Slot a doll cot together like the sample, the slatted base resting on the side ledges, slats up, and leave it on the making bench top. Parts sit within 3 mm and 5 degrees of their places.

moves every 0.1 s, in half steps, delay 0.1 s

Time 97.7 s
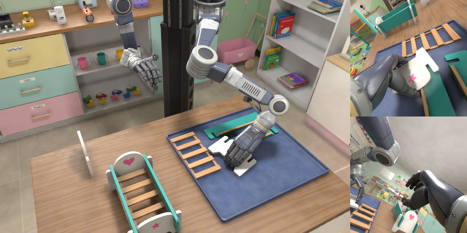C541 R482649470543545422523411461034t515522624i521571625m504571625r488572621l473574610e444684587 L558702431489598514576500565094t515507624i521397625m504398625r487398622l472404606e523626468

L498484504
L498480504
L498478502
L500480502
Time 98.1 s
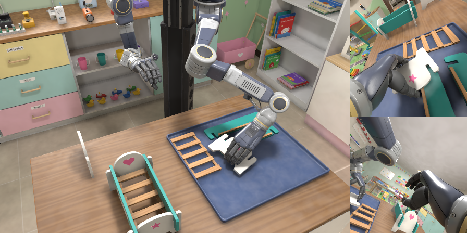C541 R482649470543545422523411461034t515522624i521571625m504571625r488572621l473574610e444684587 L558699431489598514576500565094t515507624i521397625m504398625r487398622l472404606e522625468

L500482502
L498486502
L498490502
hold
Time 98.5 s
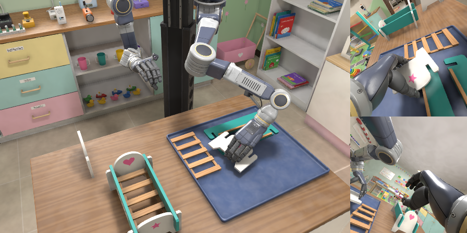C541 R482649470543545422523411461034t515522624i521571625m504571625r488572621l473574610e444684587 L558696431489598514576500565094t515507624i521397625m504398625r487398622l472404606e521623468

hold
hold
R504502500 L496496502502500500500
R510504495500502502500 L494492502502498500500
R512506493500504502500e454504479 L488486503502496500500t499481503i499512503r501503501
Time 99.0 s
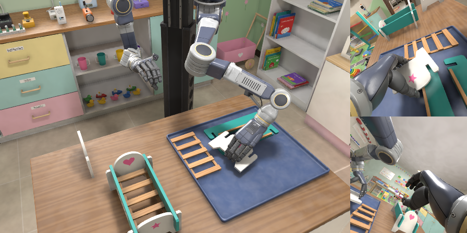C541 R483649470543545422523411461034t515522624i521571625m504571625r488572621l473574610e443685587 L558696432489598515576499565094t515507624i521397625m504398625r487398622l472404606e521623468

R514506493500504502500e438504472 L482480505504496500500
R519506491500504502500e437500464 L478476508504494500500e480480501
R521508486500506504500e459498465 L476476506504492502500
R529506486498504504500 L474476506506492502500t499485502i500507501m500507501
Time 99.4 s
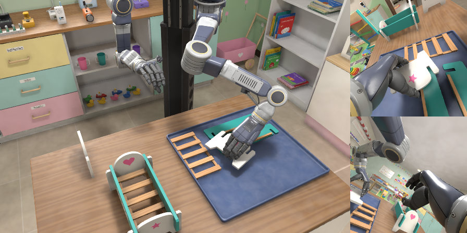C541 R486651467539547421524412459034t515522624i521571625m504571625r488572621l473574610e432685582 L554692432488598517574497567090t515505625i520402627m504397625r488397622l472404606e517620468

R531508484500504504500 L471472508508492499500t501491500i500503500r499500500l500499500
R531510482500506504500 L467470508508490499500t501494499l500501500
R533510482500506504500 L465470509508490499500t500512497i501493497m500504499r499501499l500504502
R531510484500506504500 L465468509508490499500t500513497i501493497l500501501
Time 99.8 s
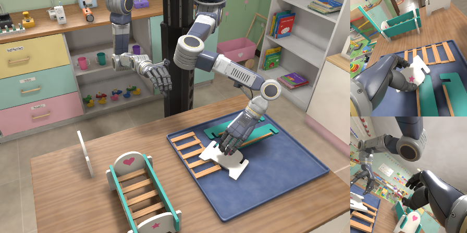C541 R492653463535548419525413459034t515522624i521571625m504571625r488572621l473574610e431685575 L548687433486597521569494572063t515486627i520411628m504404626r487400623l472404606e510616470

R523506488498506502500 L467468508508490499500t500509498i501495498m500504499r500502499l500506502
R518506493 L467468508508490501500t500499499i500503499m500505500r500504500l500506502e467474514
R514504493500502502500 L465470509510490501500t500495500i500506500m500505500r500504500l500506501e471476512
R508502495500502502500 L464470507510490499500t500495500m500505500r500505500l500502500e471478514
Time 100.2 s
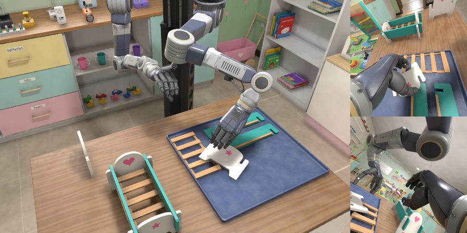C541 R498655459531548418525413458034t515522624i521571625m504571625r488572621l473574610e433685570 L541680435485595526563489577074t515496624i521406625m504409625r487403622l473412610e503612472

R504500500 L465472509508490499500t500495500i500506500m500505500r500504500l500500499
L461474509508488499500t500495500i500506500m500505500r500505500l499498499
L459478511510488499500t500495500i500506500m500505500r500505500l499497498
L459482509510488501500t500496500i500506500m500505500r500505500l499496498
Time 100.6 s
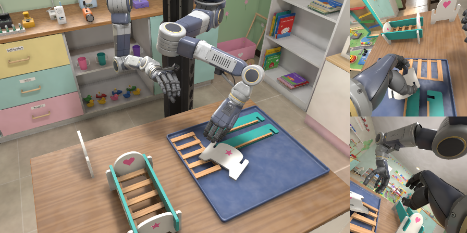C541 R499656458530549418526413458034t515522624i521571625m504571625r488572621l473574610e434685569 L533674437483594531557484581060t515490624i521414625m504416625r487409622l474418611e495607476

L459484509510488501500t500496500i500505500m500505500r500505500l499493498
L459484509510488499500t500496500i500505500m500505500r500505500l499492498e470484524
L459484509510488499500t500496500i500505500m500505500r500505500e472480524
L459484511510488499500t500497500i500505500m500505500r500505500
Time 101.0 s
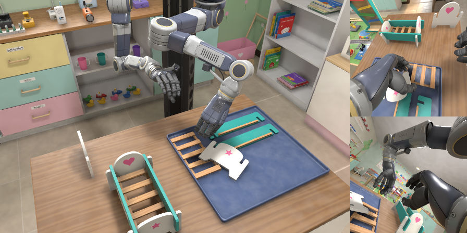C541 R499656458530549418526413458034t515522624i521571625m504571625r488572621l473574610e434685569 L524671438480591536549478584049t515485624i521420625m504422625r487415622l473415610e488604482

L459484511510486499500t500497500i500505500m500505500r500505500
L461486509510488499500t500497500i500505500m500505500r500505500
L466488506508490501500t500497500i500504500m500505500r500505500
L474490506506492502500t500497500i500504500m500505500r500505500
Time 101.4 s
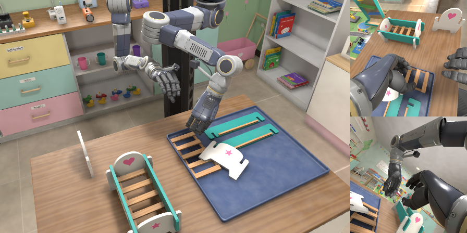C541 R499656458530549418526413458034t515522624i521571625m504571625r488572621l473574610e434685569 L515668440476588541541471586039t515481624i521427625m504428625r487421622l472410609e482602487

L484492505t500497500i500504500m500505500r500505500
L490496505502498500500t500497500i500504500m500505500r500505500
Lt500497500i500504500m500505500r500505500
Lt500497500i500504500m500505500r500505500
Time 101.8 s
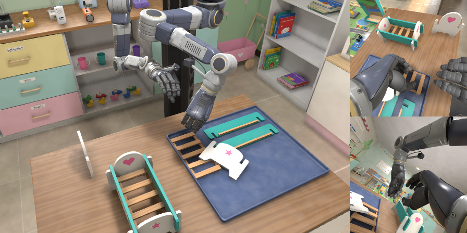C541 R499656458530549418526413458034t515522624i521571625m504571625r488572621l473574610e434685569 L510666441474587543537468587030t515478624i521432625m504434625r487427622l472410609e480601490

L500498502t500496500i500504500m500505500r500506500
Li500504500m500505500r500506500
Lt500496500i500504500m500505500r500506500
Lt499496500i500505500m500505500r500506500
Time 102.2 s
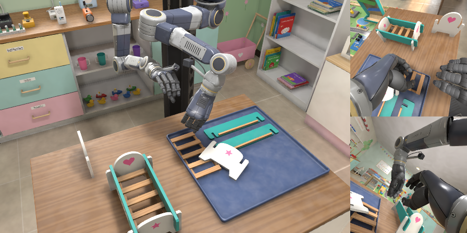C541 R499656458530549418526413458034t515522624i521571625m504571625r488572621l473574610e434685569 L510666441474586543537468587021t516474624i521436625m504441625r487434622l472410609e480601490

Lt499496500i500505500m500505500r500506500
Lt500496500i500505500m500505500r500506500
Lt500496500i500505500m500504500r500506500
Lt500496500i500505500m500503500r500506500
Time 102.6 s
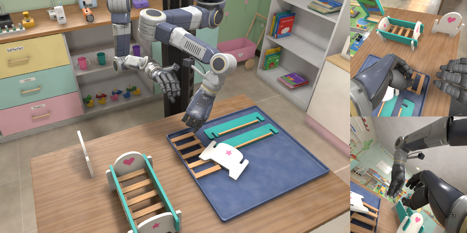C541 R499656458530549418526413458034t515522624i521571625m504571625r488572621l473574610e434685569 L510666441474586543537468587010t515470624i521442625m504447625r488442622l472410609e480601490

Lt500496500i500505500r500506500
Lt500496500i500505500
Lt500499500i500499500m500493500r500495500l499510502
L502500500496502500500t500509500i500484501m500483501r499482501l501520500
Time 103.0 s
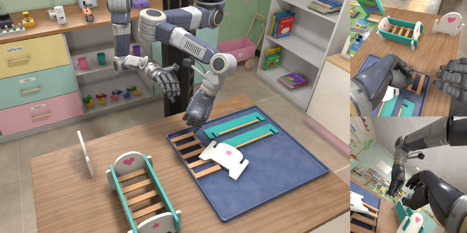C541 R499656458530549418526413458034t515522624i521571625m504571625r488572621l473574610e434685569 L510666441474586543537468587001t515465624i521448626m504450625r488449622l472410609e480601490

L504504498494502498500t500518500i500479500m500479501r499480500l502512500
L506508494488506497500t500524500i500472499m500474500r500474499l501493498
L507512489482510495500t500526500i500477499m500474499r501473499l500482499
L509518487475512494500t500524500i500472499m500473499r501477500l500480496e494508504
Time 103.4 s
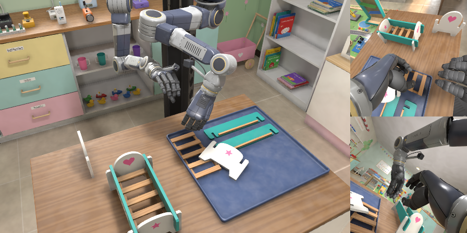C541 R499656458530549418526413458034t515522624i521571625m504571625r488572621l473574610e434685569 L511667440476589539539472588037t515480625i521428627m504427626r487427622l473423610e480602490

L511524485469514492500t500522499i500475498m500474499r500476499l499480492
L513532483467516492500t500517498i500482497r500482499
L515542481467516492500t500510498i500491498m500491499
L515552481467516492500t500505498r500496499l500496498
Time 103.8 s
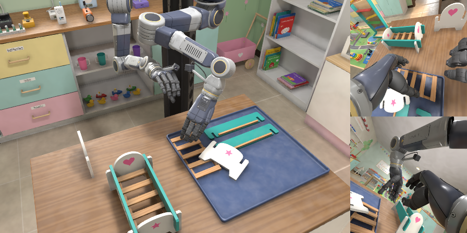C541 R499656458530549418526413458034t515522624i521571625m504571625r488572621l473574610e434685569 L514673435484596522547488587096t515509624i521396625m504395625r487395622l472399604e479606490

L515560483467516492500l500497498e504544496
L513560485469514494500e506544496
L511552487473510494500e510544495
L507536491482508495500e504532500
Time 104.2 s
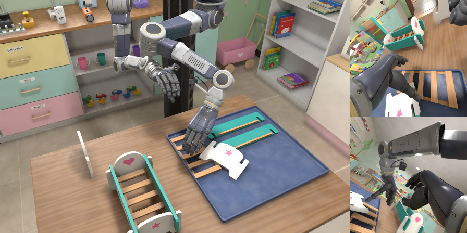C541 R499656458530549418526413458034t515522624i521571625m504571625r488572621l473574610e434685568 L517686430490600500557506582096t515514622i521392623m504392625r487392621l472396603e480615489

L504522496490506497500e506520498
L502510498494502498500
L500504502
hold
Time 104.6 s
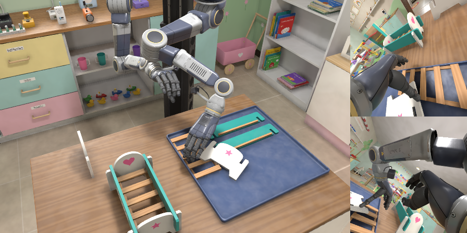C541 R499656458530549418526413458034t515522624i521571625m504571625r488572621l473574610e434684569 L518692428493599490561512578096t515514622i521392623m504392625r487392621l473397603e481620489

hold
L500504502t500499501
L500512502t500502499i500499499m500498499r500499499l499496497
L500524502t500502499
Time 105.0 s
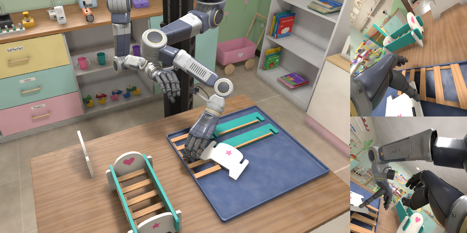C541 R499656458530549418526413458034t515522624i521571625m504571625r488572621l473574610e434684569 L518692428493599490561512578096t515514622i521392623m504392625r487392621l473397603e481620489

L498530502
L498526502t500501500r500499500l500499499e508506493
L500516502500502500500e509494489
L504506500t500499500e509494489
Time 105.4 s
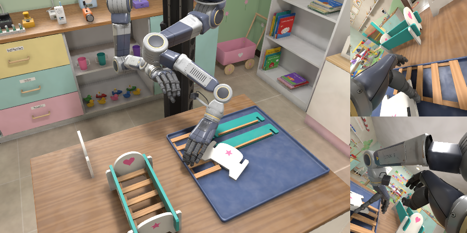C541 R499656458530549418526413458034t515522624i521571625m504571625r488572621l473574610e434685569 L518698428493599490561512579096t515516621i521392623m504390624r487390620l472396602e482623489

L508502497500500500500
L513500491
L519498487
L521498486t500501500
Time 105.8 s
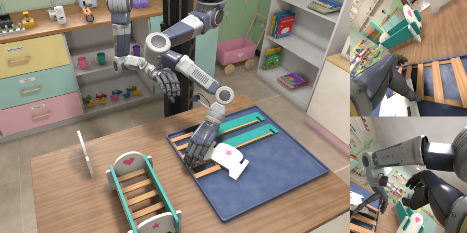C541 R499656458530549418526413458034t515522624i521571625m504571625r488572621l473574610e434685569 L520699427492599491561512578096t515515622i521392622m504390624r487390620l473398604e484623487

L519498487
L515498489
L510496495
L504492500
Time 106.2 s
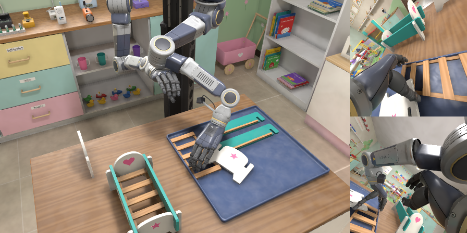C541 R499656458530549418526413458034t515522624i521571625m504571625r488572621l473574610e434685569 L524699424492599491561512578096t515516621i521392622m504390624r487390620l473398604e487624484

L500486502
L504474502e500482496
L514464501502500500500
L538470501508500499500
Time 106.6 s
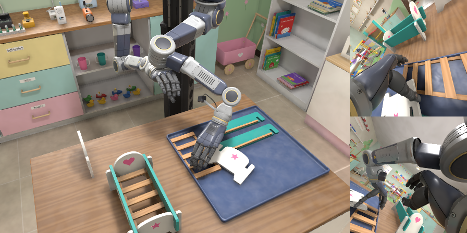C541 R499656458530549418526413458034t515522624i521571625m504571625r488572621l473574610e434685569 L525697423492599491561512578096t515516622i521392622m504390624r487390620l473398604e488622483

L562482501514500497500
L582492502518500497500e563502459
L590498501518502497500e577504456
L584504502516500497500e572508465
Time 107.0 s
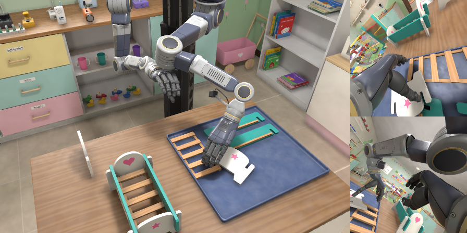C541 R499656458530549418526413458034t515522624i521571625m504571625r488572621l473574610e434685569 L537692423494600500561504579096t515516622i521392622m504390624r487390620l473398603e496621477

L568512503514500497500
L540512503510500497500
L518512503
L504506502
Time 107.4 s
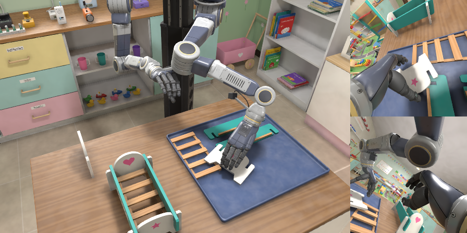C541 R499656458530549418526413458034t515522624i521571625m504571625r488572621l473574610e434685569 L552695424496599511562494578096t515516621i521392622m504390624r487390620l473398603e509623471

hold
hold
hold
L500504500498502502500
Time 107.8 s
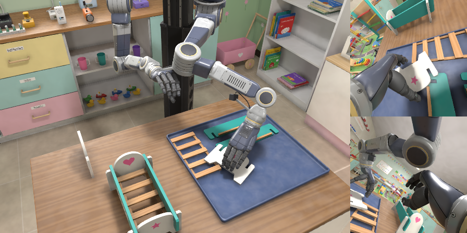C541 R499656458530549418526413458034t515522624i521571625m504571625r488572621l473574610e434685569 L553696424496599511562494578096t515516621i521392622m504390624r487390620l473398603e510624471

L502510498498504504500
L506518498496506506500
L506524498495508508500
L502526500
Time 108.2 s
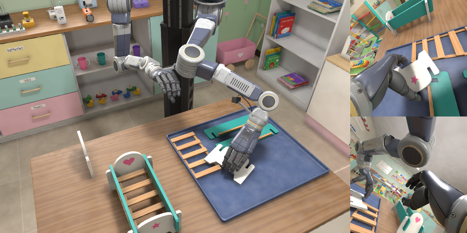C541 R499656458530549418526413458034t515522624i521571625m504571625r488572621l473574610e434685569 L554699423493599509565498576096t515516621i521392622m504390624r487390620l473398603e513626470

L500522502498502502500l500498499
L498514504
L500508504
Ll499496498
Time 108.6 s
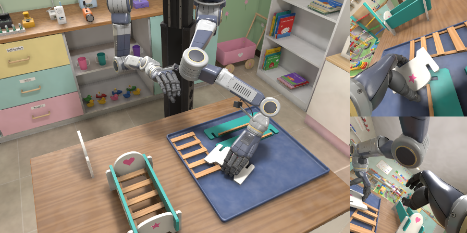C541 R499656458530549418526413458034t515522624i521571625m504571625r488572621l473574610e434685569 L554703423491599508566500575096t515516621i521392622m504390624r487390620l473396602e516629470

L500500502
Ll499497498
Ll499497498
Lt500495502i500503502m500505502r500505502l500504503
Lt500494502i500504502l500505503
Li500505502m500505501r500505501
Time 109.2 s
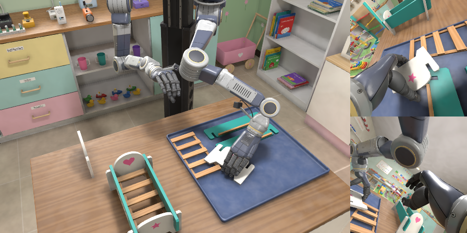C541 R499656458530549418526413458034t515522624i521571625m504571625r488572621l473574610e434685569 L554704423491599508566500575096t515515622i521392623m504391624r487391620l472395602e516629470

Lt500497501i500504501m500505500r500505500l500501501
Li500498500m500505500r500504500
Lt500501500i500499500m500502500r500505500l500502501
Lt500495501i500502501r500501500
